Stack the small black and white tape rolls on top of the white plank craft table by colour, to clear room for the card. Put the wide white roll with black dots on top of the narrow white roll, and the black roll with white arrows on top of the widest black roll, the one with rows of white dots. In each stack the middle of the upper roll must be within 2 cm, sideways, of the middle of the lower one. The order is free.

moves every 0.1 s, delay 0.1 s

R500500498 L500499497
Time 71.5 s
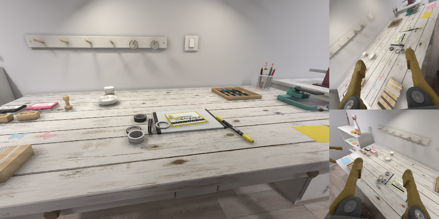C523 R518453319431534564571519567100e626441251 L424490298556529578574524437100e365491184

R499503499500499500500
R497510502500497499500
R493524508501493497500
R488539514501490496500
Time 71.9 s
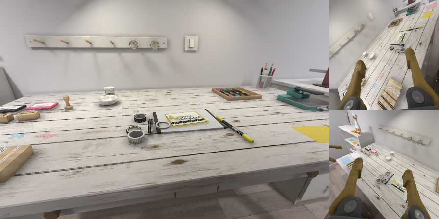C523 R516458321428535560568518571100e625442252 L424490298556529578574524437100e365491184

R484552518502487495500
R482561520501485495500
R480565519501484495500
R480566519501484495491e468511546
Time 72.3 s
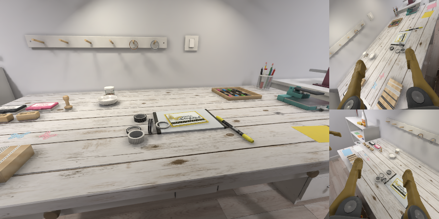C523 R511475327422538550558513581100e621444261 L424490298556529578574524437100e365491184

R480565520502485495500e472531550
R481564522503486495486
R481564522503486495500
R481565521503486495492
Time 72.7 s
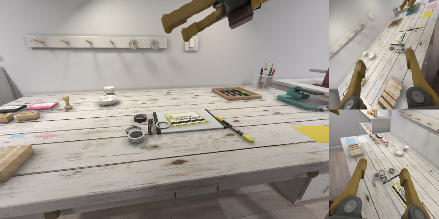C523 R505497336417543536544508590083e615456275 L424490298556529578574524437100e365491184

R481565520502485495500
R482565520502485495491
R482565519502485495500
R482565518502486495500
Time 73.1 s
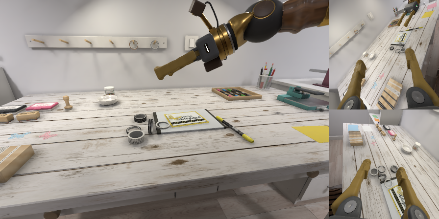C523 R498522345415549521526503597066e607479285 L424490298556529578574524437100e365491184

R483561515502486495500
R485554511502485495500
R489543506502487495500
R492530502501490496500
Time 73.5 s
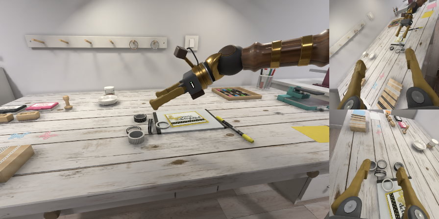C523 R493540349416553508509500600066e595494290 L424490298556529578574524437100e365491184

R495517500501494498500
hold
hold
R501499498
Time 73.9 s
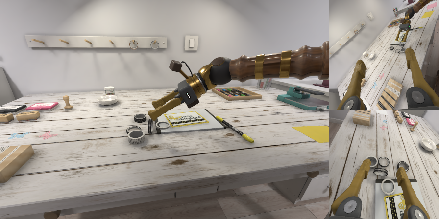C523 R492543350416554505505500600066e591497291 L424490298556529577574524437100e365491184

hold
hold
hold
hold
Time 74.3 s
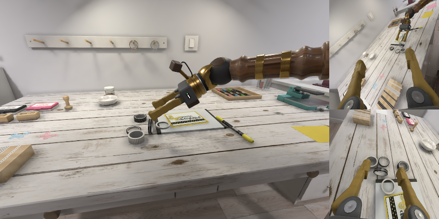C523 R492543350416554505505500600066e591497291 L424490298556529577574524437100e365491184

R500498498
hold
hold
hold
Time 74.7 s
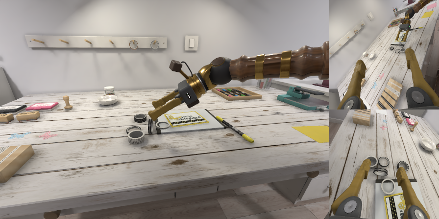C523 R492543350416554505506500600066e591497291 L424490298556529577574524437100e365491184

R499502498500500499500
R498508498
R495518497
R492527497
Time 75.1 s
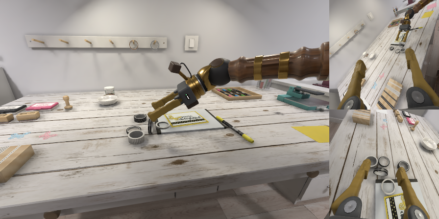C523 R491546350416555504505500600066e590498291 L424490298556529577574524437100e365491184

R491528497
R492525498
R496518498
R498512498
